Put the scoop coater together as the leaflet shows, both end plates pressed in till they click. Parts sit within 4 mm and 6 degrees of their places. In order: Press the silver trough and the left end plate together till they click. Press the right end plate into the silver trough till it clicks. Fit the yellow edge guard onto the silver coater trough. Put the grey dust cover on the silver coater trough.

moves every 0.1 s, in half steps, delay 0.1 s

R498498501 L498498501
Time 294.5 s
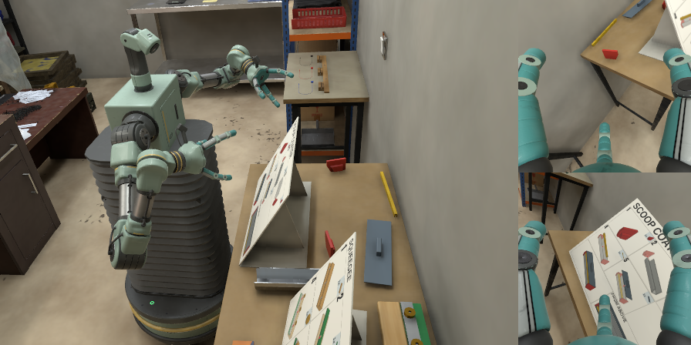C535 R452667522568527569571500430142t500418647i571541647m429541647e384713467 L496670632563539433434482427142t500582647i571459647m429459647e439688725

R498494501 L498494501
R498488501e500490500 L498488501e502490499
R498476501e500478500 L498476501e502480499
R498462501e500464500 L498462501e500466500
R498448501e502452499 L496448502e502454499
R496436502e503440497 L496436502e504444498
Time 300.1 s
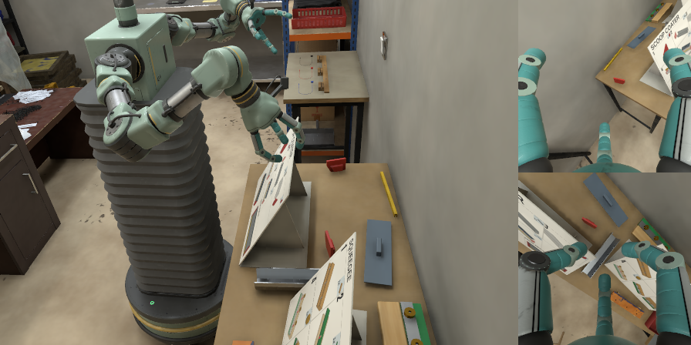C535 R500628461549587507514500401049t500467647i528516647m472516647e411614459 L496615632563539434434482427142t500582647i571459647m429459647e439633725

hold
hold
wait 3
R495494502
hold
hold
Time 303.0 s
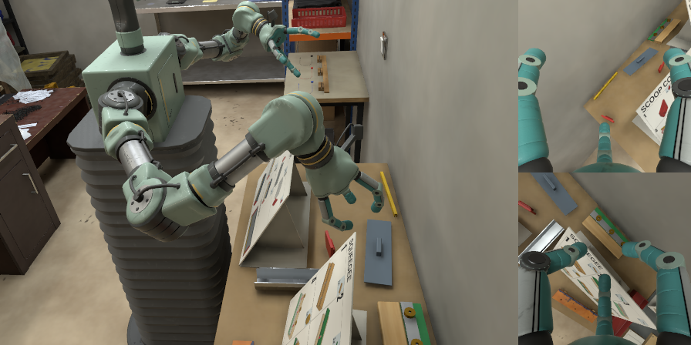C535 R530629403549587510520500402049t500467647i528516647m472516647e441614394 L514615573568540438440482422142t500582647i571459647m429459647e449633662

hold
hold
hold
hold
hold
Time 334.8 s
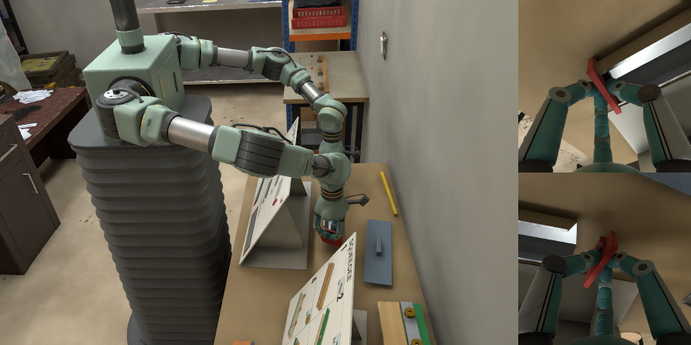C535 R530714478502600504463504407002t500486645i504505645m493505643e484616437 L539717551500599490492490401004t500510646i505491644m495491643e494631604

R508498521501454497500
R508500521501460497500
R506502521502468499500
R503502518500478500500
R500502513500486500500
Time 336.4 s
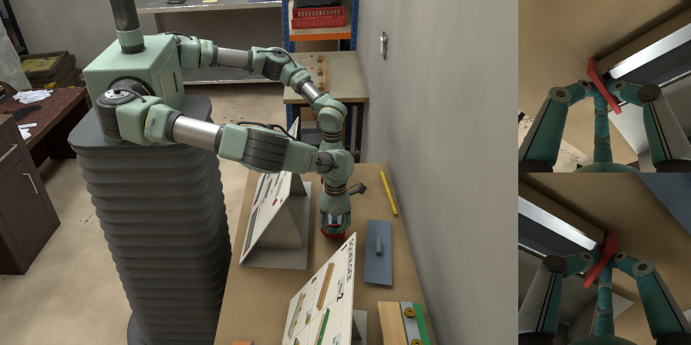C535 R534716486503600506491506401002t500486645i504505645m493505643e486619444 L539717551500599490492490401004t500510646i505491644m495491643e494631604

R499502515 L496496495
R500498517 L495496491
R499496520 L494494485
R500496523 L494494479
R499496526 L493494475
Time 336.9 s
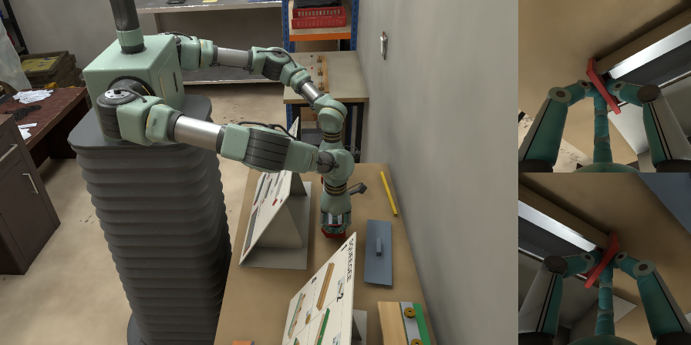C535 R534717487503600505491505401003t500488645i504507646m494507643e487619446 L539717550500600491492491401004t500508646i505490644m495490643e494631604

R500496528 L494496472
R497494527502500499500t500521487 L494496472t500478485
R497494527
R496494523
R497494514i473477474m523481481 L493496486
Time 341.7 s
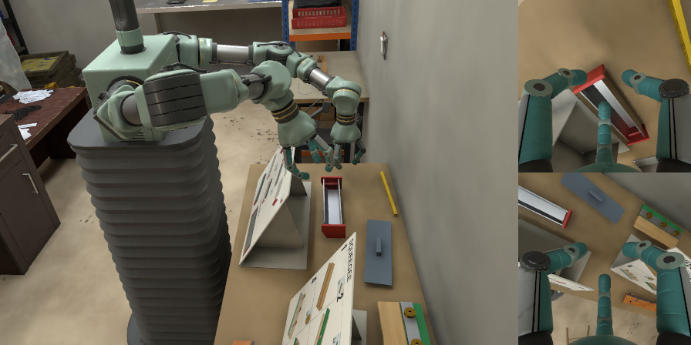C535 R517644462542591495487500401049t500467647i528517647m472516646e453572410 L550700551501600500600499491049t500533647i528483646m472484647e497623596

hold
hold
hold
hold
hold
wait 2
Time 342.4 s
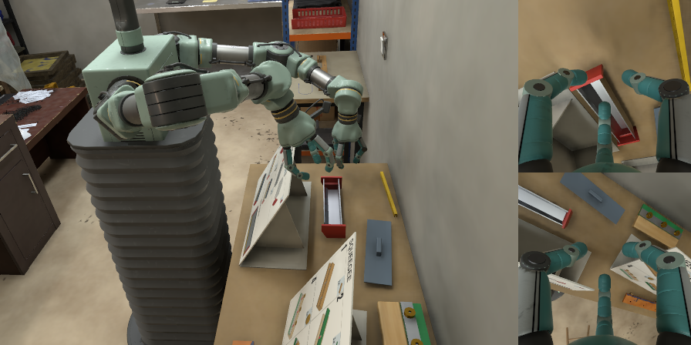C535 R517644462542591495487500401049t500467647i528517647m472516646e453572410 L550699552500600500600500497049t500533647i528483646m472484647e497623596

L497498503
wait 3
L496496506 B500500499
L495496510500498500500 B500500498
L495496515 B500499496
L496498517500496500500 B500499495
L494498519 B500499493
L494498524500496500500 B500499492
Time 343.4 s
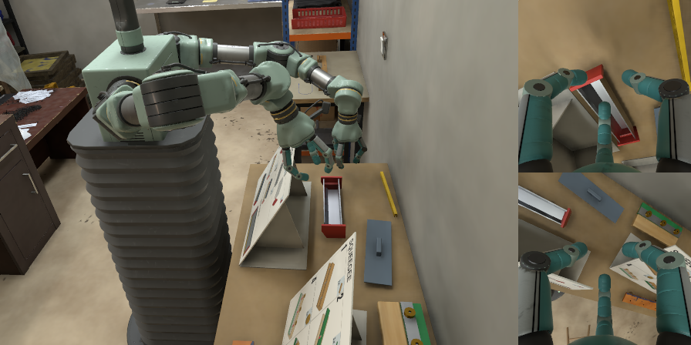C535 R517644461542591494486500401049t500467647i528517647m472516646e451572409 L551699551500600500600500497049t500533647i528483646m472484647e498623596

L493498531500496500500 B500499491
L492496535500494500500 B500499490
L492496538500494500500 B500498489
L491496542500494500500 B500498487
L493496544500494500500 B500498486
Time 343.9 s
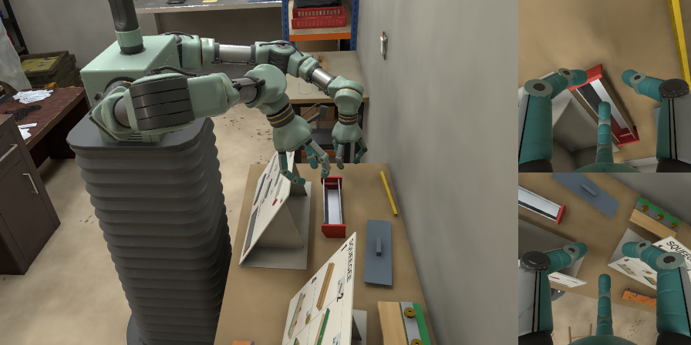C535 R514644456542591493483500402049t500467647i528517647m472516646e446572406 L550699551500600500600500496049t500533647i528483646m472484647e500622597

L492498547500492500500 B500498485
L490498552500492500500 B500498484
L490498555500490500500 B500498483
L491498560500490500500 B500497482
L490496563500490500500 B500497482
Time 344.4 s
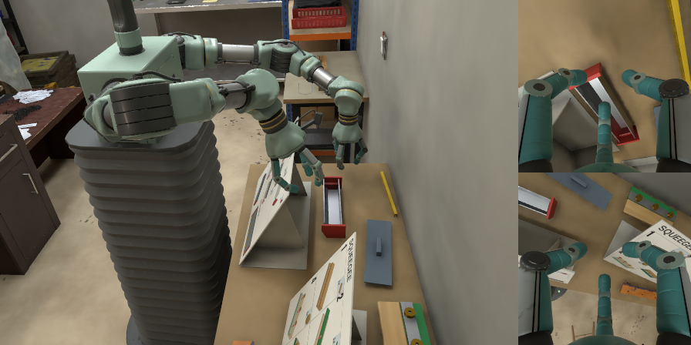C535 R509644448541591490477500403049t500467647i528517647m472516646e439572402 L551699550500600500600500496049t500533647i528483646m472484647e502622598

L489496566500490500500 B500497480
L488496567500490500500 B500497479
L488498570500490500500 B500497478
L488498573500488500500 B500497478
L488498574500488500500 B500497477
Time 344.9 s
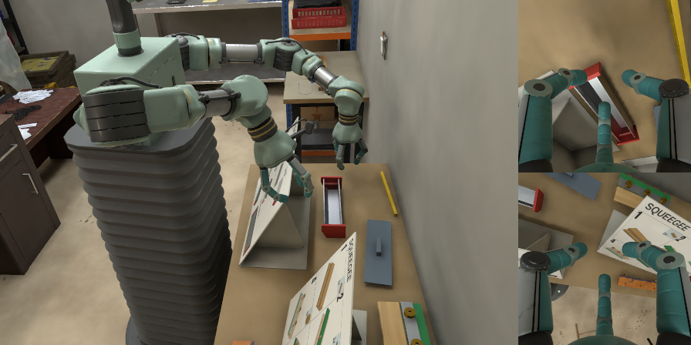C535 R503644438540591487470500405049t500467647i528517647m472516646e429572398 L551699550500600500600500495049t500533647i528483646m472484647e504621600

L488498577500486500500 B499496477
L488498578500486500500 B499496476
L486496581500486500500 B500496476
L485496582500488500500 B500497475
L488498584500488500500 B500497474
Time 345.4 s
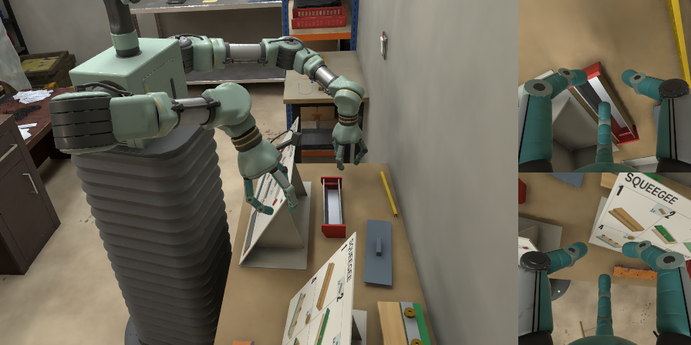C535 R494644428539591484462500408049t500467647i528517647m472516646e417572393 L550699549500600500600500496049t500533647i528483646m472484647e506621602

L488498585500486500500 B500497474
L488496587500486500500 B500496474
L487496587500486500500 B500496474
L486496587500486500500 B500496474
L486496585500486500500 B500496474
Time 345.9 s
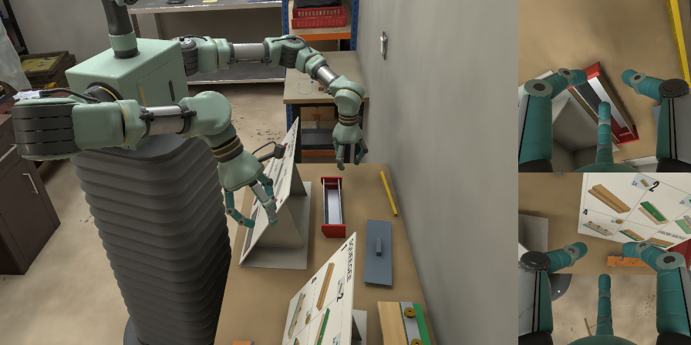C535 R484644417538591480453500411049t500467647i528517647m472516646e404572390 L551699549500600500600500495049t500533647i528483646m472484647e508620603

L486498587500486500500 B500496473
L486498586500486500500 B500496473
L488498586500486500500 B500497474
L487498586500486500500 B499497475
L487496585500486500500 B499496474
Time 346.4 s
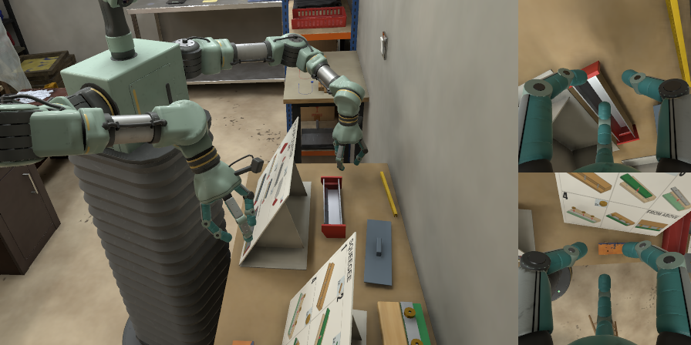C535 R474644408536591477446500416049t500467647i528517647m472516646e393572388 L551699549500600500600500495049t500533647i528483646m472484647e509619603

L486498585500486500500 B500496474
L486496581500486500500 B500496475
L487498579500486500500 B500497476
L488498579500488500500 B500497476
L489496576500488500500 B500497477
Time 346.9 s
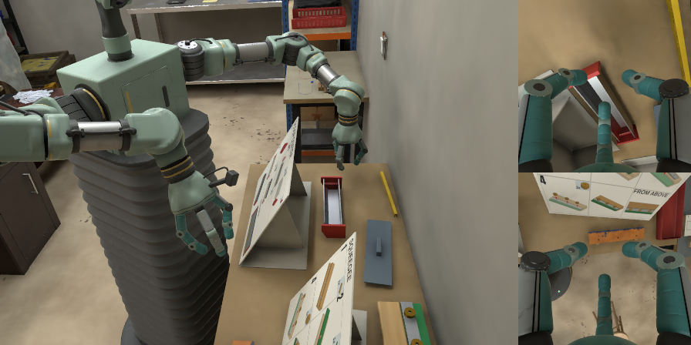C535 R462644399534591474439500421049t500467647i528517647m472516646e380572387 L551699549500600500600500496049t500533647i528483646m472484647e510618603

L489496575500488500500 B500496478
L487496573500488500500 B500497478
L488496571500488500500 B500497479
L489498568500490500500 B500497480
L491498566500490500500 B500497481
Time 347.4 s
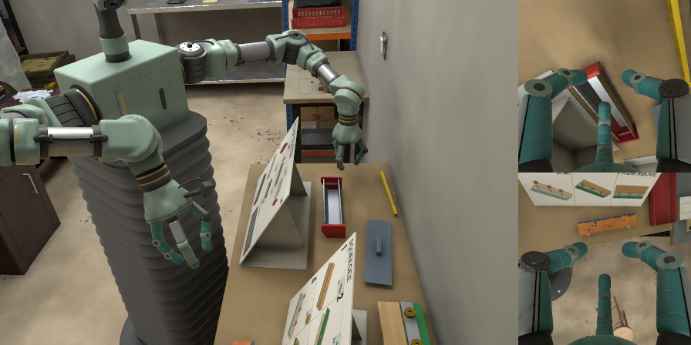C535 R451644393531591472433500426049t500467647i528517647m472516646e368572387 L551699549500600500600500495049t500533647i528483646m472484647e510617603

L491496561500490500500 B500498481
L491496558500490500500 B500498482
L491496556500490500500 B500498483
L491498553500492500500 B500497485
L492496549500492500500 B500498486
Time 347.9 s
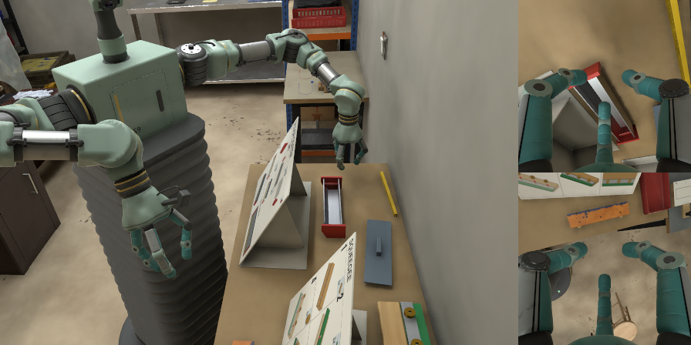C535 R441644388529591469427500431049t500467647i528517647m472516646e357572388 L551699550500600500600500496049t500533647i528483646m472484647e509615602

L493496544500492500500 B500498487
L493496540 B500498488
L493498537500494500500 B500498489
L494498533 B499499490
L494496528500496500500 B499499492
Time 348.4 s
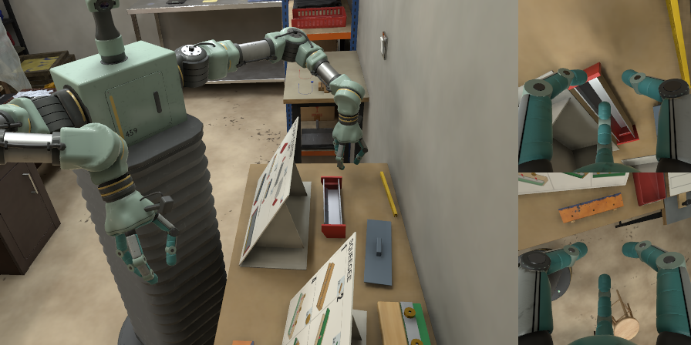C535 R434644385528591468424500434049t500467647i528517647m472516646e351572389 L551699550500600500600500496049t500533647i528483646m472484647e509614601

L495496527500496500500 B500499493
L493496521501496498500 B500499494
L495498515 B500499495
L496498512
L496496509500498500500 B500500499
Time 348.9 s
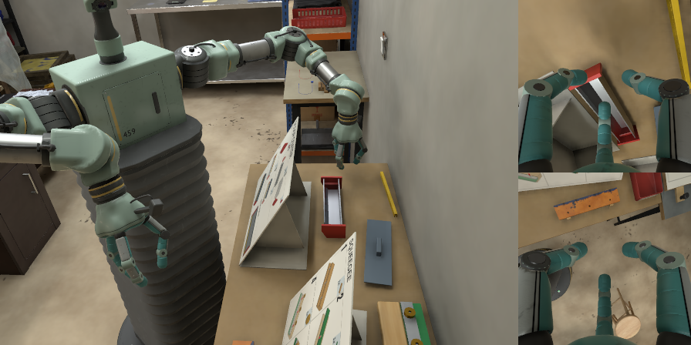C535 R431644384527591467423500436049t500467647i528517647m472516646e348572389 L550699551500600500600500496049t500533647i528483646m472484647e508613601

hold
hold
hold
hold
hold
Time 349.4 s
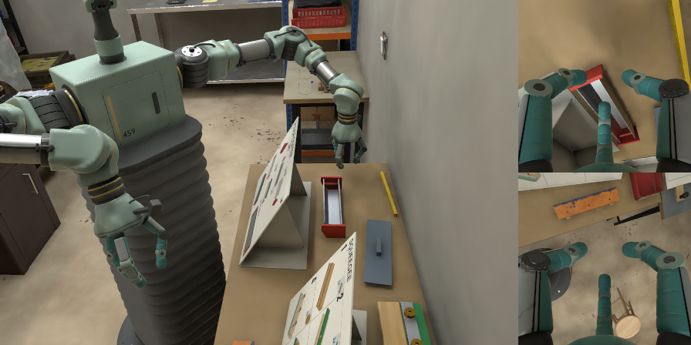C535 R431644384527591467423500436049t500467647i528517647m472516646e348572389 L550699551500600500600500497049t500533647i528483646m472484647e508613602

hold
E512501
E537503
E570506
E604508
E630510
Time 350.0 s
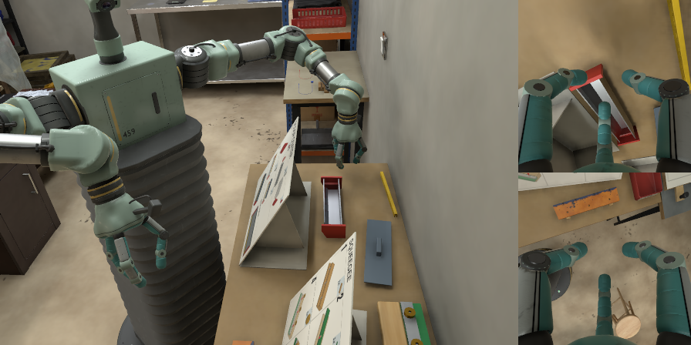C535 R431644384527591467423500436049t500467647i528517647m472516646e348572389 L550699551500600500600500496049t500533647i528483646m472484647e508613601

E646511
E649512
E639511
E617509
E584507
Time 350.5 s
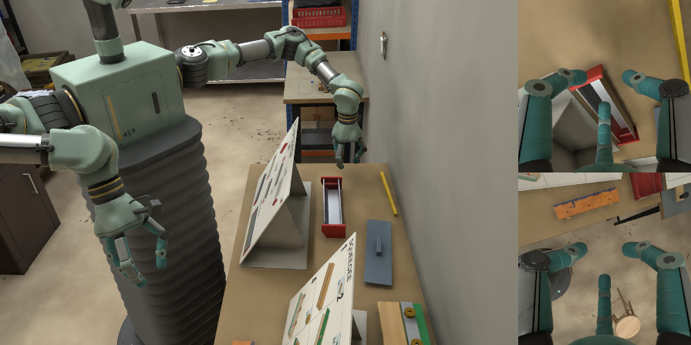C535 R431644384527591467423500436049t500467647i528517647m472516646e348572389 L550699551500600500600500496049t500533647i528483646m472484647e508613601

hold
hold
hold
hold
hold
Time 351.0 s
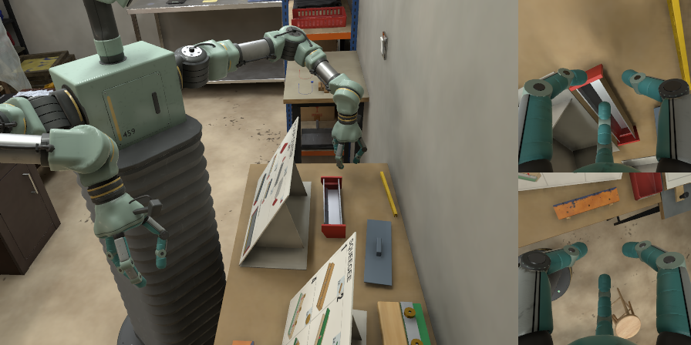C535 R431644384527591467423500436049t500467647i528517647m472516646e348572389 L550699551500600500600500496049t500533647i528483646m472484647e508613601

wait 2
L504502498t500507500i506497500m494496500
L512508492t500515500i513493500m486492500
L526520484t500522500i519489500m480489500
L540530479t500525500i523487500m477487500
L552544471t500523500i524486500m477487500
L561554467500498500500t500517500i518489500m482490500
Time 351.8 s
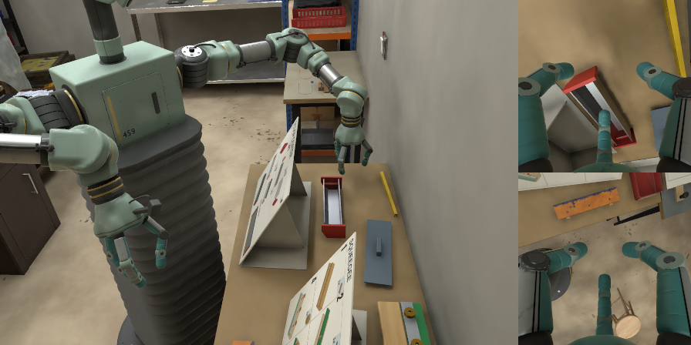C535 R431644384527591467423500436049t500467647i528517647m472516646e348572389 L555703549500600500600500496103t500560647i551471647m449471647e512616596

L561558467t500511500m490494499
L556558469t500508499
L546552475
L536546481t500501500i501500500
L524534486
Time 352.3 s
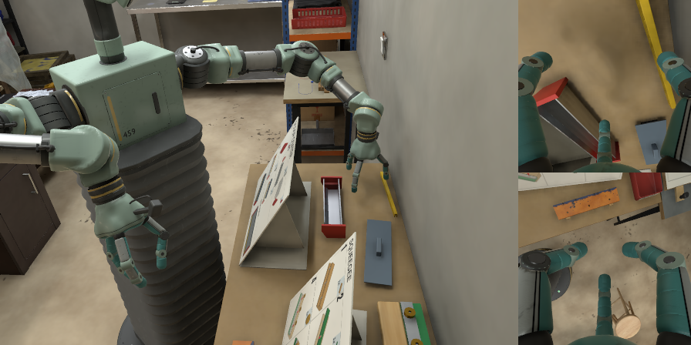C535 R431644384527591467423500436049t500467647i528517647m472516646e348572389 L566714543499600500600501497135t500577646i565462647m435463647e518623582

L514522490
hold
L502502498
hold
hold
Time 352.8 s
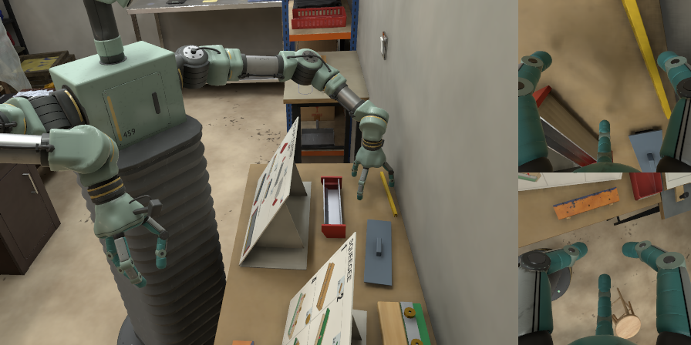C535 R431644384527591467423500436049t500467647i528517647m472516646e348572389 L569718542500600500600500497135t500576647i566462647m435463647e519626578

hold
hold
hold
L496496498
L496496496
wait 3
L496496500
hold
hold
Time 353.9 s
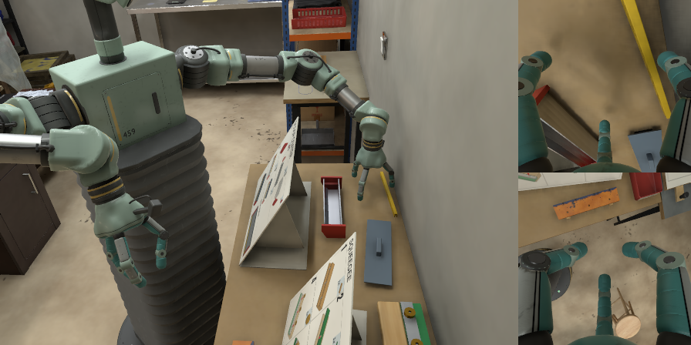C535 R431644384527591467423500436049t500467647i528517647m472516646e348572389 L569718541500600500600500497135t500576647i566462647m435462647e519626578

L498498500
L502500500
L504506500
L504512502
L502520502
L500524502502500498500
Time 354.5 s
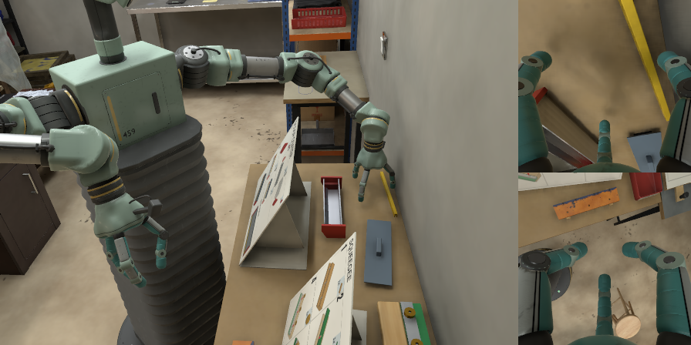C535 R431644384527591467423500436049t500467647i528517647m472516646e348572389 L570720541500600500600500497135t500576647i566462647m435462647e519627577

L498524500
L498518500
hold
hold
hold
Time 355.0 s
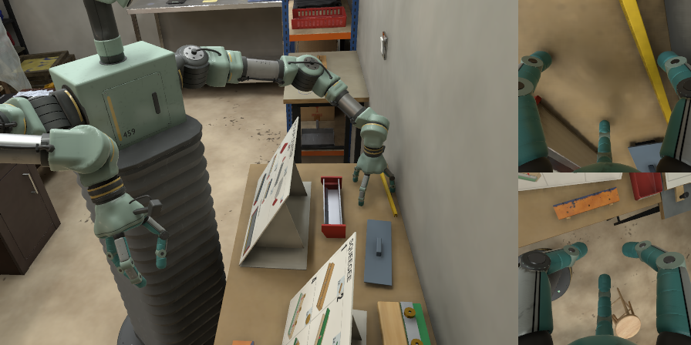C535 R431644384527591467423500436049t500467647i528517647m472516646e348572389 L570724541500600500600500497135t500576647i566462647m435462646e519629575

hold
Lt500494500i496502500m505503500
L496496500
Li496502500
L498494500t500498500i496503500m506503501
Li496502500m506503501
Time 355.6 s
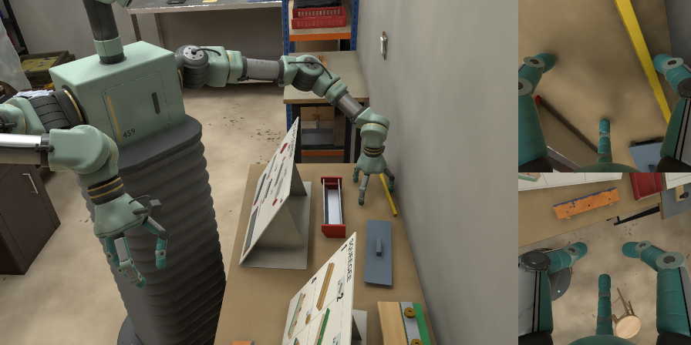C535 R431644384527591467423500436049t500467647i528517647m472516646e348572389 L570724541500600500600500497126t500570647i562464647m438464646e519629575

Lt500499500i496502500
Lt500498500i496502500m505503500
Lt500497500i496503500
Lt500497500i496503500m504503500
Lt500497500i496503500m505503500
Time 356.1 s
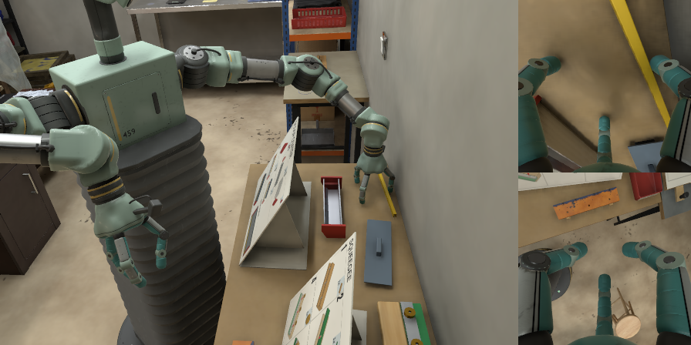C535 R431644384527591467423500436049t500467647i528517647m472516646e348572389 L570724541500600500600500497113t500566647i555468647m445468646e519629575

Lt500497500i495502500m505503500
Lt500496500i495502500m505503500
Lt500496500i495502500m505503500
Lt500496500i496503500m505503500
Lt500496500i496503500m505503500
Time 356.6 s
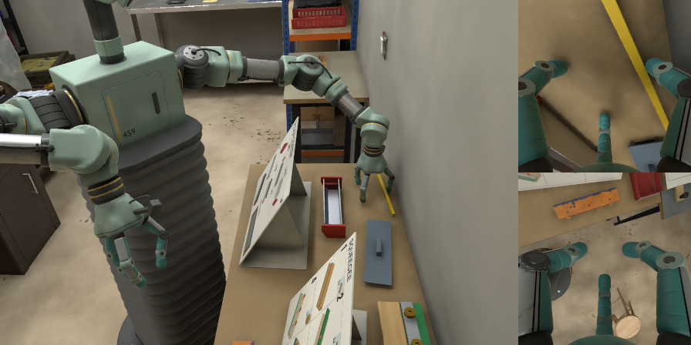C535 R431644384527591467423500436049t500467647i528517647m472516646e348572389 L570724541500600500600500497101t500561647i549471646m451472646e519629575

Lt500496500i496503500m505503500
Lt500496500i495503500m505503501
Lt500496500i495502500m505503501
Lt500496500i495502500m505503500
Lt500496500i496502500
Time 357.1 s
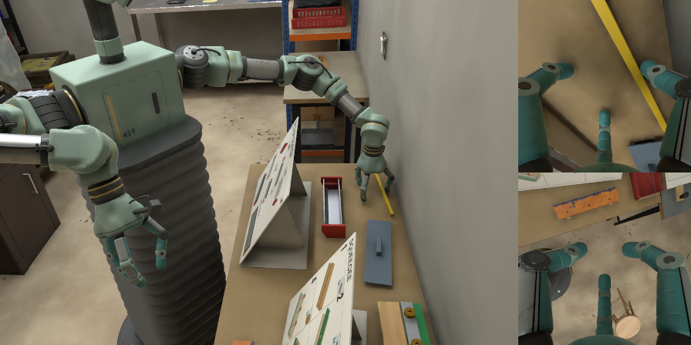C535 R431644384527591467423500436049t500467647i528517647m472516646e348572389 L570724541500600500600500497086t500555647i542475646m457475647e519629575

Lt500496500i496503500m504503500
Lt500496500i496503500m504503500
Lt500495500i496503500
Lt500495500i496502500m504502500
Lt500495500i496502500m504502500
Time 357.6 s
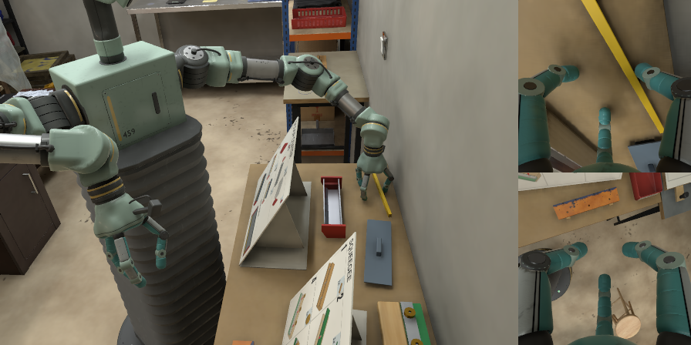C535 R431644384527591467423500436049t500467647i528517647m472516646e348572389 L570724541500600500600500497073t500548647i536479647m462478646e519629575

Lt500495500i496502500m504502500
Lt500495500i496502500m504502500
Lt500495500i496502500m504502500
Lt500495500i496503500m504502500
Lt500495500i496503500m504502500
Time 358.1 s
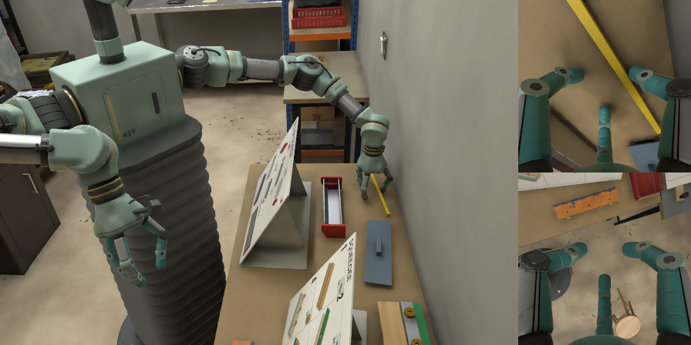C535 R431644384527591467423500436049t500467647i528517647m472516646e348572389 L570724541500600500600500497061t500540647i531482647m466480647e519629575

Lt500494500i496502500m504502500
Lt500494500i496502500m504502500
Lt500494500i496502500m504502500
L496496502t500494500i496502500m504503500
Lt500494500i496502500m504503500
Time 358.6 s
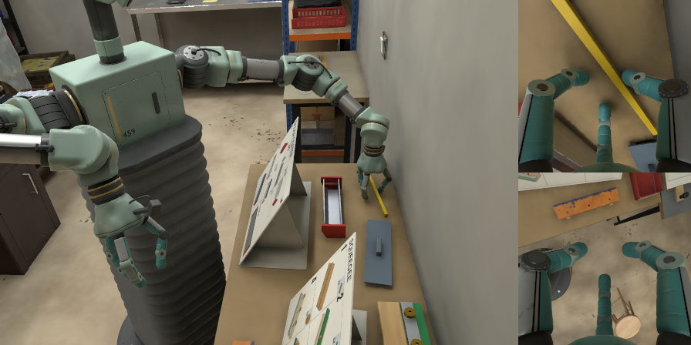C535 R431644384527591467423500436049t500467647i528517647m472516646e348572389 L570724541500600500600500497047t500531647i525486647m470483646e519629575

Lt500494500i496502500m504502500
L498496500t500494500i496502500m504502500
Lt500494500i496503500m504502500
Lt500494500i496503500m504502500
Lt500494500i496503500m504502500
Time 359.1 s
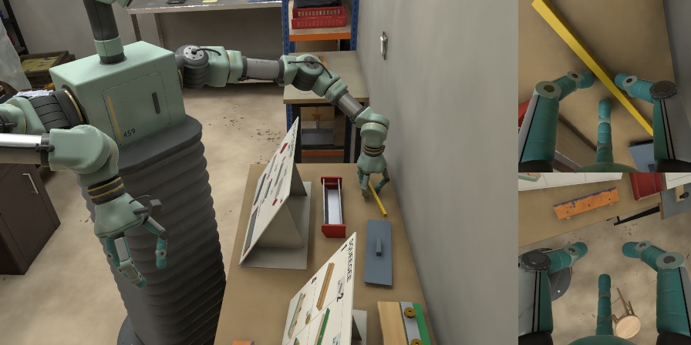C535 R431644384527591467423500436049t500467647i528517647m472516646e348572389 L570724541500600501600500497031t500521647i519489647m476486646e519629575

Lt500494500i496502500m504502500
Lt500494500i495502500m504502500
Lt500494500i495502500m504502500
Lt500500499i495503499m504503500
Li495504499m504503500
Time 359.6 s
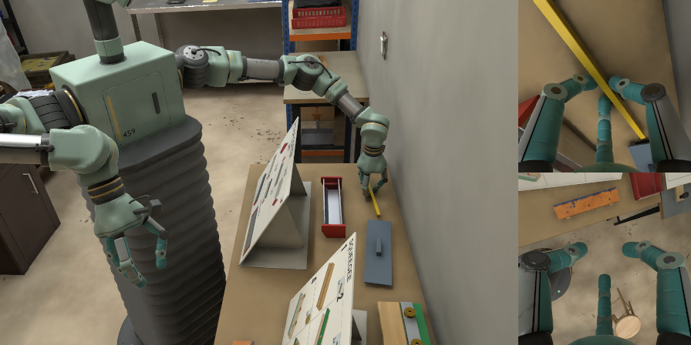C535 R431644384527591467423500436049t500467647i528517647m472516646e348572389 L570723541501600501600499497019t500515647i513491647m482489647e519629575

Li500501499m504503500
Li501500500m504503500
Lm504502500
Lm505503500
Lm505503500
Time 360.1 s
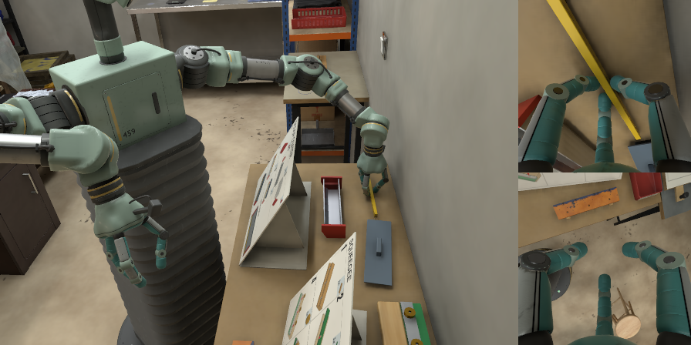C535 R431644384527591467423500436049t500467647i528517647m472516646e348572389 L570723541500600501600500497015t500517647i513492646m487492647e519629575

Lm505503499
Lm506503499
Lm506504499
hold
Li499501500m502502499
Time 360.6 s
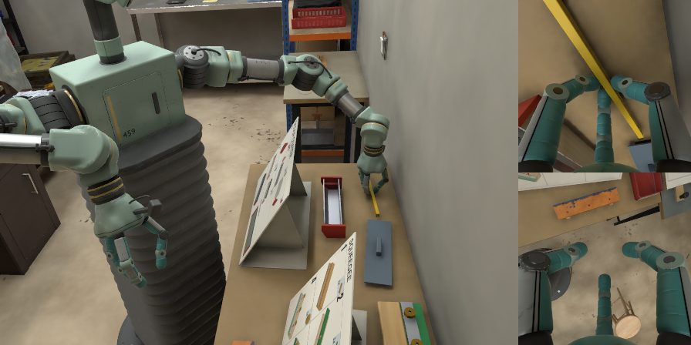C535 R431644384527591467423500436049t500467647i528517647m472516646e348572389 L570723541500600500600500497012t500518647i513492647m492495648e519629575

L496496500t500490495i488507493m512508491
Lt500480490i477513485m523514482
L496494500t500475485i473516478m528518474
Li476514480m526518477
hold
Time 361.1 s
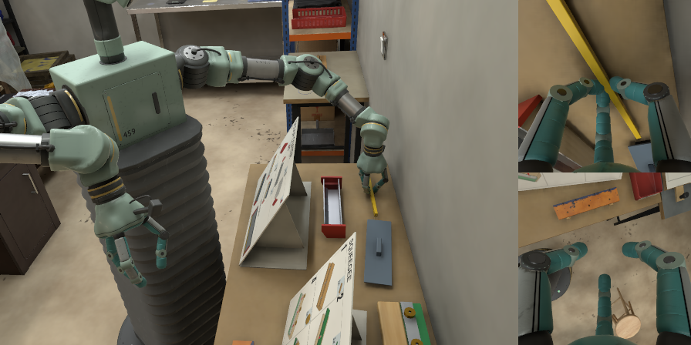C535 R431644384527591467423500436049t500467647i528517647m472516646e348572389 L570723541500600501600500497003t500515645i507495643m496495645e519629575

Lm526518476
Lt500477487
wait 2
L496488500
L494480498
L486462496
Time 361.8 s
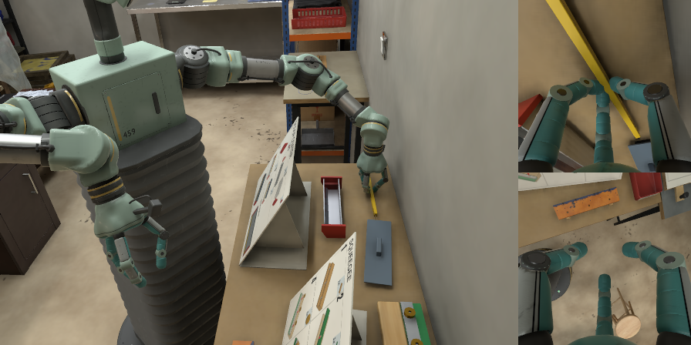C535 R431644384527591467423500436049t500467647i528517647m472516646e348572389 L570722541500600501600500497003t500515645i507495644m496495645e519628576

L476446492
L460430483
L444422477498500502500
L424426467
L411438461498502502500
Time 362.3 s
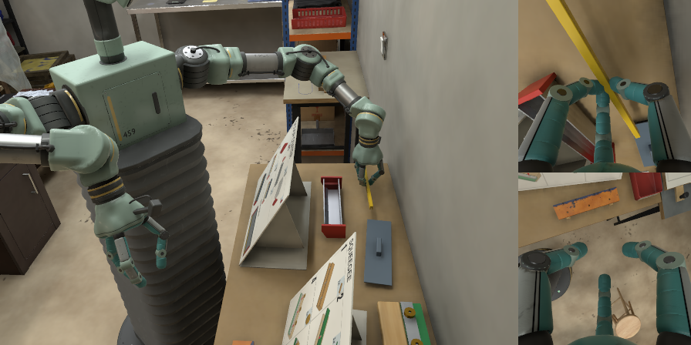C535 R431644384527591467423500436049t500467647i528517647m472516646e348572389 L564712539500600500600500497003t500515645i507495644m496495645e518623581

L401458454
L397476452
L393488452
L395496452500502502500
L399500454e504500492
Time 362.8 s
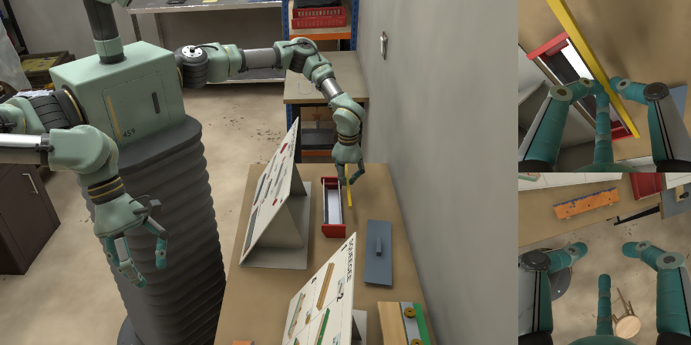C535 R431644384527591467423500436049t500467647i528517647m472516646e348572389 L544706529500600500600500496003t500515645i507495644m496495645e516619588

L409502459
L422504467
L438502473
L456502483
L470500488498500502500
